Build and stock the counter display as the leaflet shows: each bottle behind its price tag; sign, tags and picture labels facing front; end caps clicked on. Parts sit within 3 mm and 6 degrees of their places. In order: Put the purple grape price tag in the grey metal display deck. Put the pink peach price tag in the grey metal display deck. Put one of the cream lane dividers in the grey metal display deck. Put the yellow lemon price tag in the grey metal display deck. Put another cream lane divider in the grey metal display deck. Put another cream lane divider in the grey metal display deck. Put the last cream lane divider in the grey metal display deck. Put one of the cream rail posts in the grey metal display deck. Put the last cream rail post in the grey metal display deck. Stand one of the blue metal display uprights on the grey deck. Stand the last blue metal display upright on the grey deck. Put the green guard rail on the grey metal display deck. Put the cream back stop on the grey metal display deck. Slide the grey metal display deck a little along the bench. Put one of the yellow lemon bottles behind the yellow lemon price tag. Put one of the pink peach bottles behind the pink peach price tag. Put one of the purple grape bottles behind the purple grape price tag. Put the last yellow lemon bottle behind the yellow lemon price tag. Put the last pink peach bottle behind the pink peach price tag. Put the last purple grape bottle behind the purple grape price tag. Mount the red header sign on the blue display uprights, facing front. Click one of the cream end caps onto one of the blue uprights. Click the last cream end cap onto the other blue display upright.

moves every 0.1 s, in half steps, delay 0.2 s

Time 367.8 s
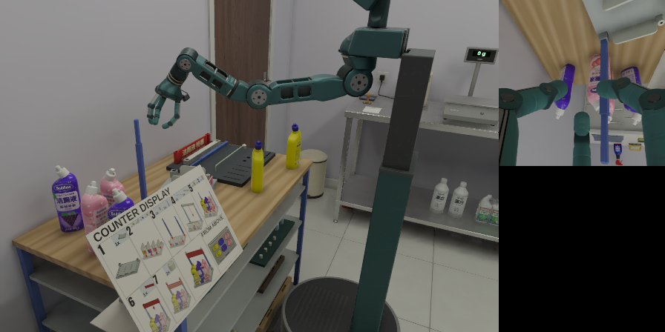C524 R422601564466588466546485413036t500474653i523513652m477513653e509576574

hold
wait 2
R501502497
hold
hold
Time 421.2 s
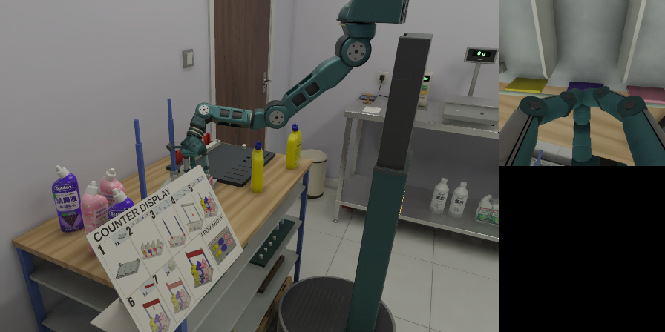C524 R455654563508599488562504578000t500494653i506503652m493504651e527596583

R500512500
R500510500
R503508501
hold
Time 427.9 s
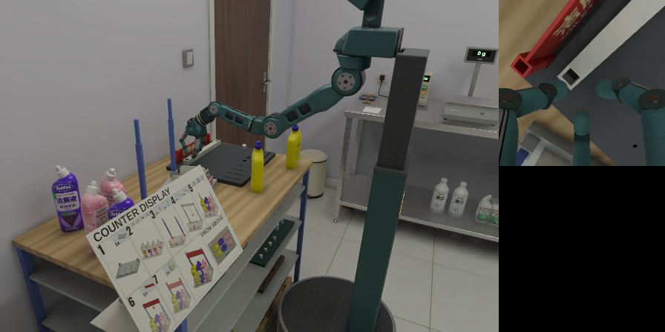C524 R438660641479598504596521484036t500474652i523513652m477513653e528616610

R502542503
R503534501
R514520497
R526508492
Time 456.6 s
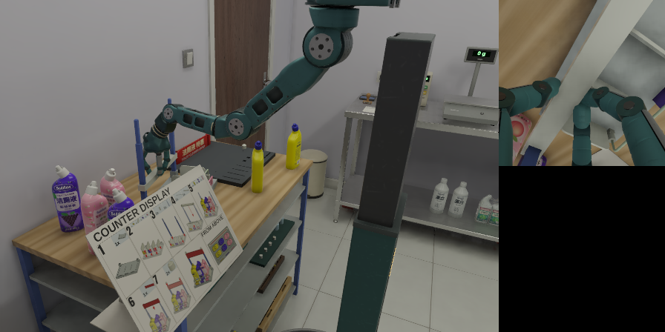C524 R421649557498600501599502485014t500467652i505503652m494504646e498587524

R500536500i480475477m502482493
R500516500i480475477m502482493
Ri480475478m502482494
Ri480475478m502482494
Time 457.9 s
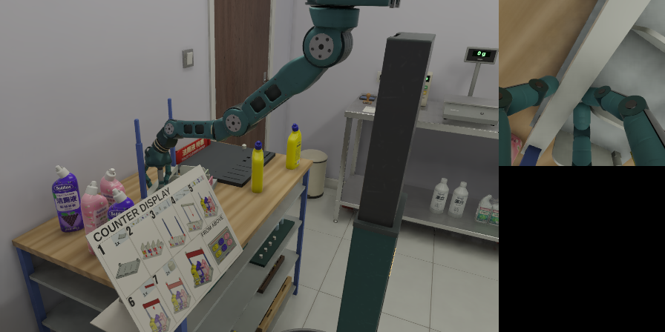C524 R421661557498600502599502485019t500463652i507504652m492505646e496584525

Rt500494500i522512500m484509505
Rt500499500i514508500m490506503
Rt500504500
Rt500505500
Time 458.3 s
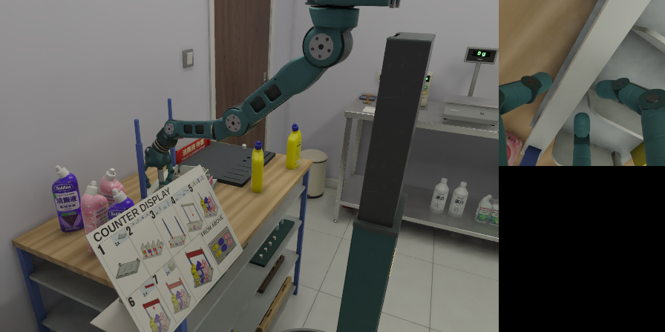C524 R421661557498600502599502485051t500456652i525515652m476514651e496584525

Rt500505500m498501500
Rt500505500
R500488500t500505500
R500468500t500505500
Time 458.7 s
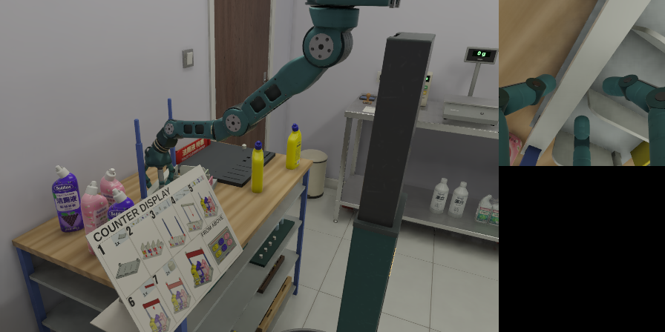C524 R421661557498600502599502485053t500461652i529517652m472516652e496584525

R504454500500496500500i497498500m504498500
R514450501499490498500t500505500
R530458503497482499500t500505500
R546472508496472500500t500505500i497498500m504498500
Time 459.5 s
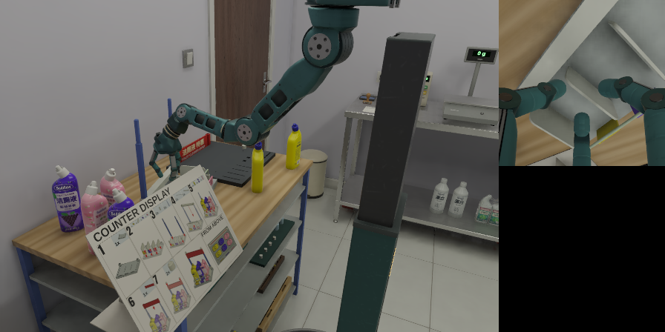C524 R432649558497600498600503507038t500473652i524514652m477513652e505592525

R571498507498460504500t500505500i497498500m503498500
R573500506497460506500t500505500i497498500m504498500
R575502505499460510500t500505500i497498500
R575506505503462512500t500505500i497498500m504498500
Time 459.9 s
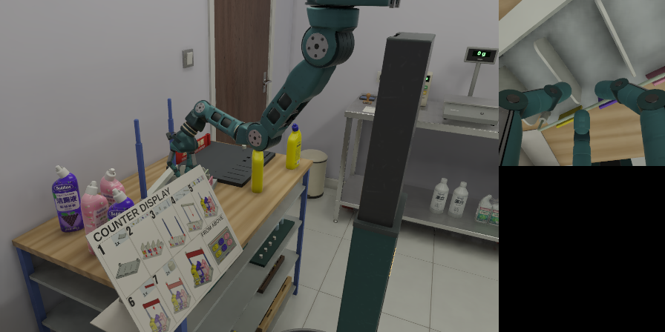C524 R444648560496600496595505532030t500478652i521512652m480512652e515597526

R571512502505464516500t500505500i497498500m504498500
R566520501507466517500t500505500i497498500m504498500
R560532499510470522500t500505500i497498500m504498500
R552544497513474527500i497498500m504498500
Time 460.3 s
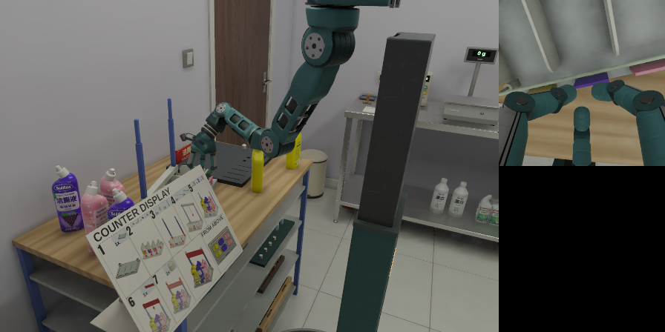C524 R461649560486599495579514559019t500485652i518510652m485509652e525602525

R542554496516480528500i497498500m504498500
R528558497518484527500i496498500m504498500
R515558498518490522500
R503554501514494515500i496498500
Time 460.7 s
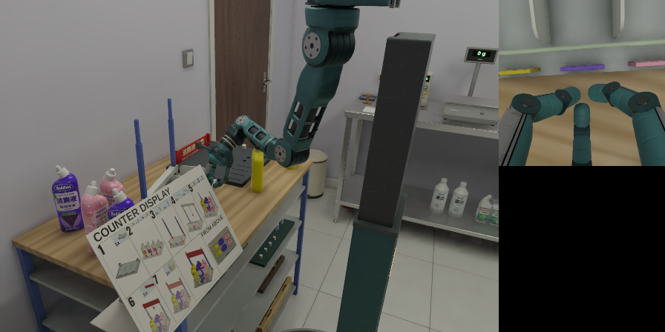C524 R470658560468595501565520573010t500489652i514508652m489506652e536607518

R496540500508496509500i498499500
R496520500t500505498i494497497m506496497
Rt500501500i499500500m501500500
Rt500504499i495497498m505497498
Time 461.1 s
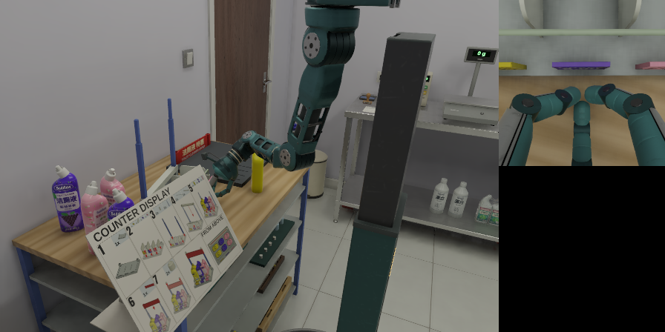C524 R471668560458591507559521578005t500489652i511506652m491505652e540608515

Rt500498501i500500502m498501501
R498506501i500500501
R494518501
R491526501
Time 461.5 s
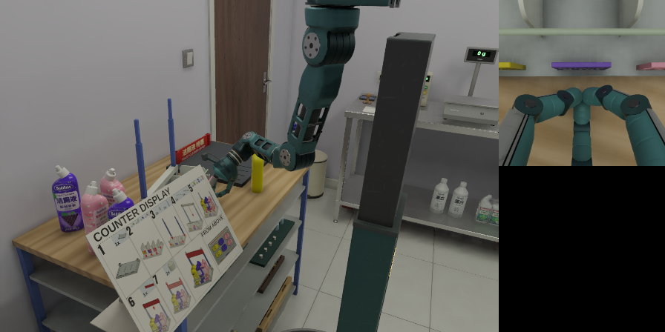C524 R471668560458591507559521578002t500491652i508505652m492504652e540608515

R491526501
R488520503
R481510504
R473502505
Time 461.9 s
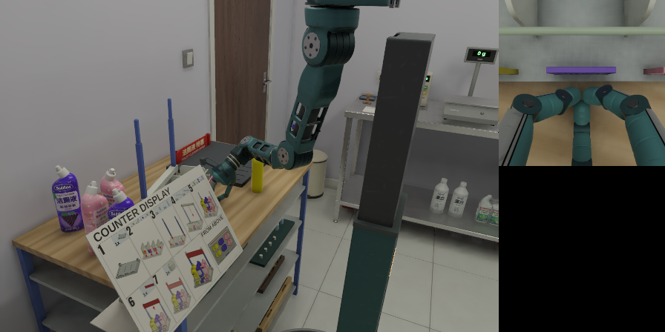C524 R469673560459591507559521578004t500490653i509505652m491505652e539608516

R464500505
R452498510
R444498512i503502502
R451498511t500496502
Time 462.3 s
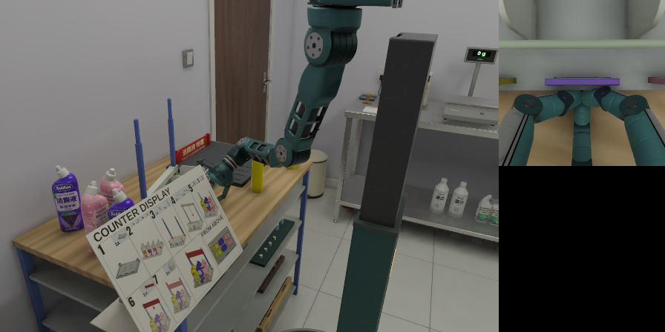C524 R466674560460591506559521578001t500492651i507504651m491505652e536607519

Ri504502502
R489498504t500495502i504502503
R501496502i505503503
R507496500t500495502
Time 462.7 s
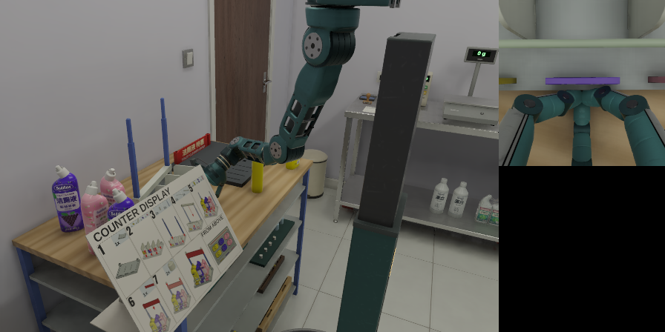C524 R460674561459591507559521578001t500492651i507504651m491505652e532605521

R513498499
R515500498t500500501i501501500
Rt500502499i498499499
hold
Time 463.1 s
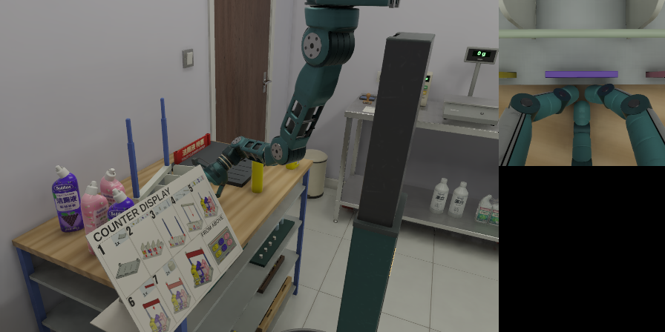C524 R462674561459591507559521578008t500487653i511506654m491505652e534606520

Rt500502499i498499499
R500500500
R504492500
R514474496
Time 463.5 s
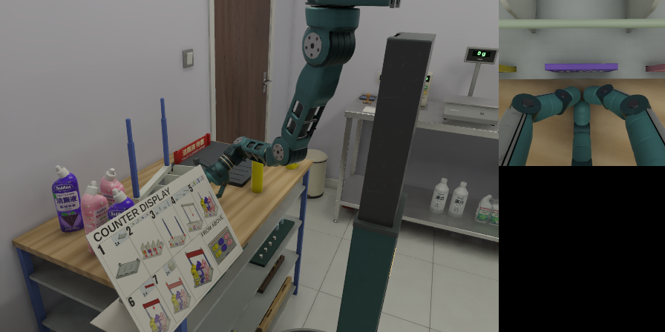C524 R463674561458591507559521578005t500489653i509505653m491505652e534606520

R524454502t500495500i504502500m496502500
R530442512502496499500t500489500i509505500m491505500
R533436532505492497500t500485500i514508500m486508500
R531436561510488494500t500486500i513507500m487507500
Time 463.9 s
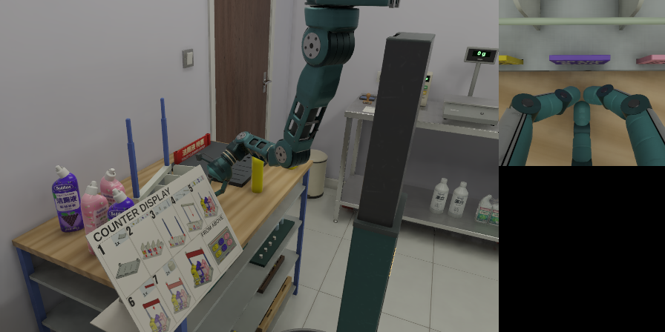C524 R465669561459591507559521578005t500489653i509505653m490505652e537607518

R530436582513486490500
R526436591516488488500t500496500
R527438593517492485500
R527440593519496484500
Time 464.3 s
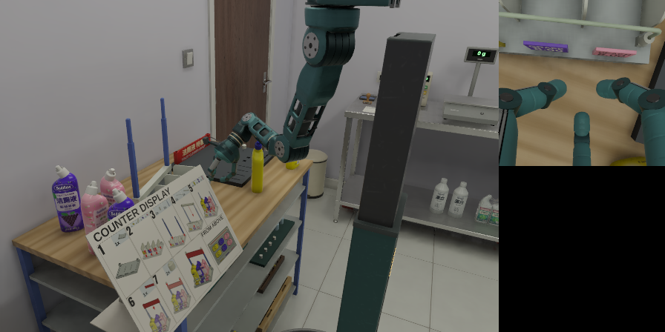C524 R472656572461592510554514583037t500473653i523513652m477513652e536605523

R528442595521502485500
R530446594523506484500
R539452593522510482500
R549460592522512482500
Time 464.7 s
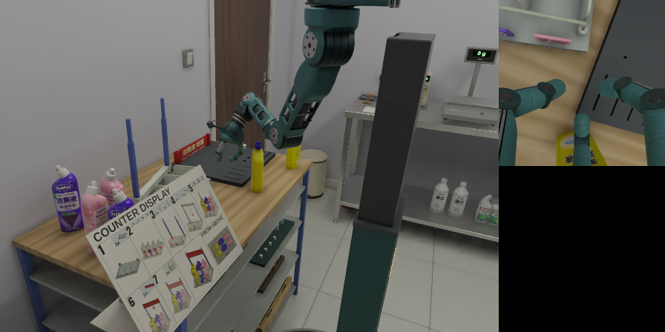C524 R479642594471593523552495585040t500472653i525514653m475514652e533599536

R561468587522514482500
R572472583521516481500
R580476576517516478500
R582476572516516476500
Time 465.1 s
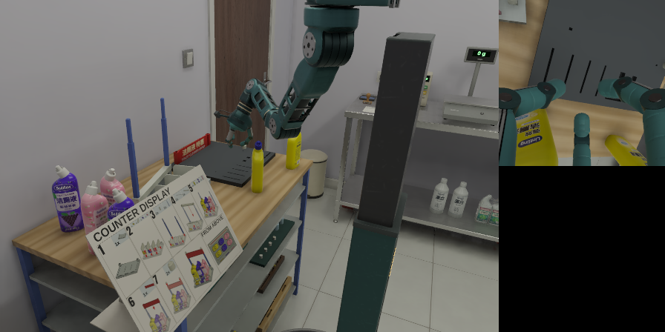C524 R491634613486591539557475578040t500472653i525514653m475514652e532594544

R584476569514516476500
R588476567513516474500
R590474563511514471500
R592472557508514470500
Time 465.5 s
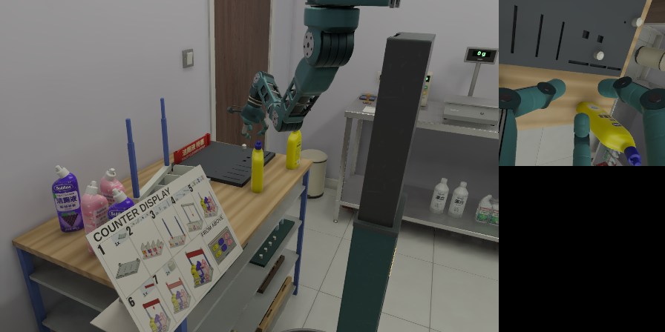C524 R509629628506587549560458568040t500472653i525514653m475514652e534590550

R596470553507512468500
R597470547504508467500
R597474538501504469500
R594480530494496474500
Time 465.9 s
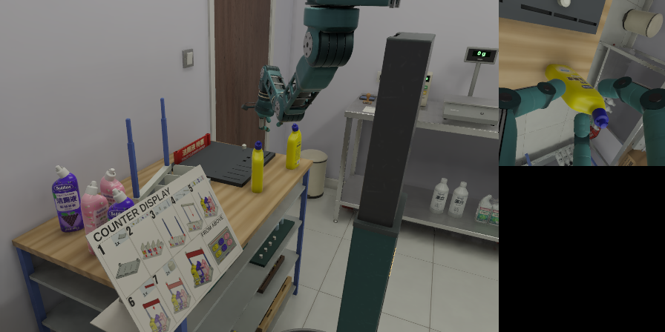C524 R529623640528581552555442560040t500472653i525514653m475514652e537583558

R579490521488492479500
R553498511487490489500
R526504501491492496500
R508504498496494500500
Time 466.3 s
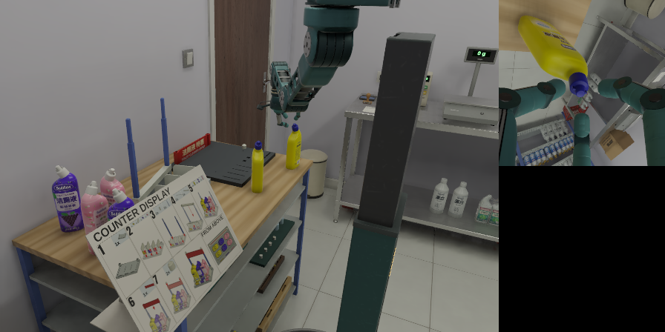C524 R547619645540578548542437565040t500472653i525514653m475514652e541577564

hold
R499500498
hold
R502506503500502500500
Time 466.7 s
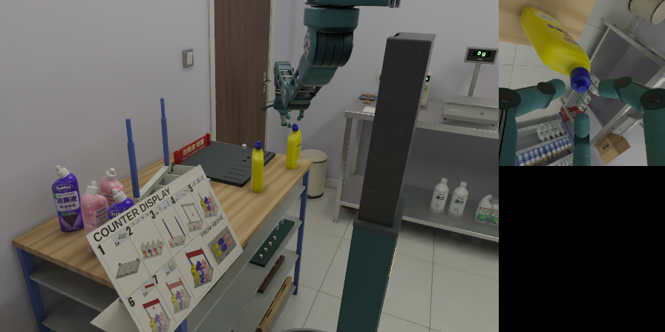C524 R549620645539579547540439569040t500472653i525514653m475514652e542575566

R506518510
R512530516500504500500
R516536519
R516536519
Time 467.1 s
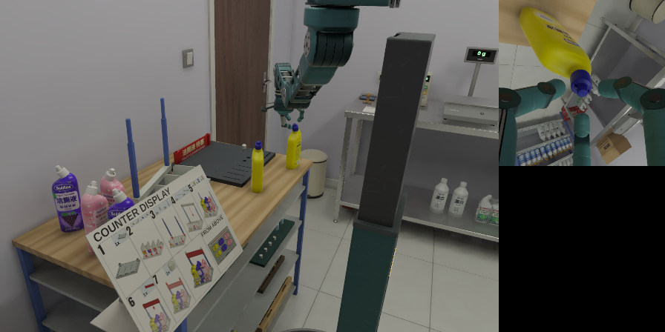C524 R550623646539579547541439568040t500472653i525514653m475514652e543574566

R512530516
R509518511
hold
hold
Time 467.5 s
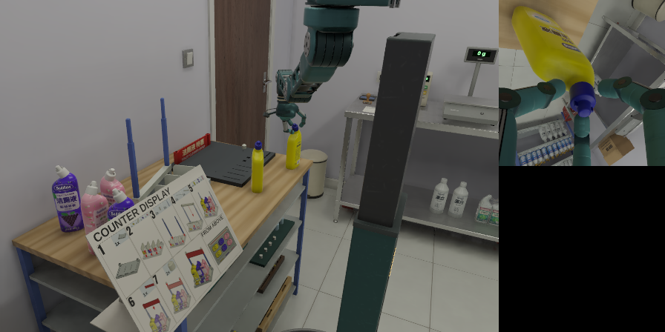C524 R553629650540579546541439568040t500472653i525514653m475514652e544570569

R500500500t500503500i498499500m502499500
R500500500t500505500i496497500m504498500
Rt500505500
Rt500505500i496497500m504498500
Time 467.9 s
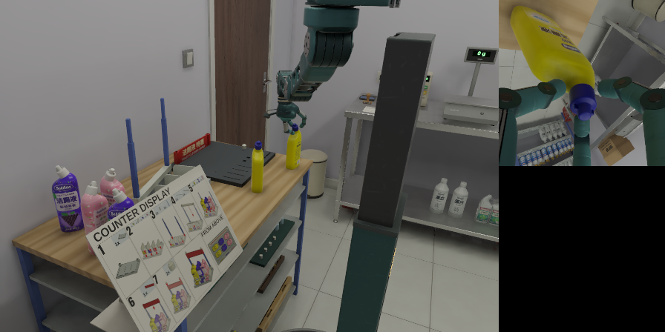C524 R553630650540579547541439568038t500473653i524514652m476514652e544569570

Rt500505500i495497500m504498500
Rt500505500m504498500
Rt500500499i498499500m504498500
Rt500505498i494497497m505497498
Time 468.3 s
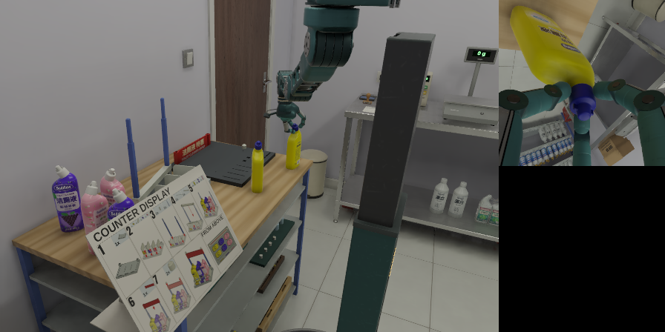C524 R553630650540579547541439568027t500478653i519511653m481511652e544569570

Rt500517492i479488488m519489489
Rt500528485i468481477m531482478
Rt500523488i472484481m526485482
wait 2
Rm525485483
hold
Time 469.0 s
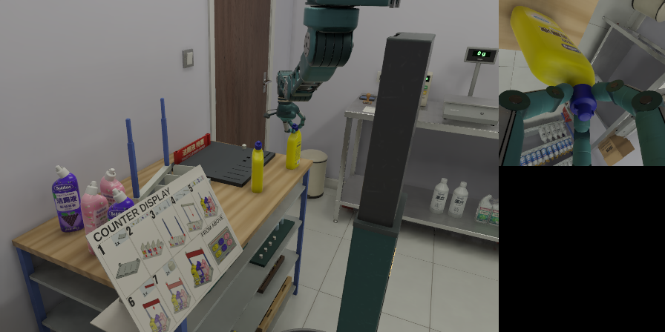C524 R553630650539579546541440568023t500481652i518510652m483510652e544569570

hold
R500494500
R500478500
R498458501t500523488i471483480m527485482
R492446502502496499500t500526485i468481476m530483478
R482444501500490500500t500529482i465479472m533481474
